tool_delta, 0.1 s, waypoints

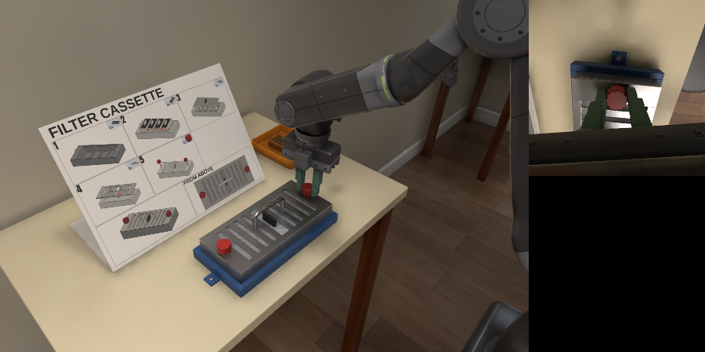R 95 574 717, -1 100 0, 83 0 -56, 26. Base. Camera 1496, 0 60 80, 100 0 0

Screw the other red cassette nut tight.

R500500500500500532490 B500500500
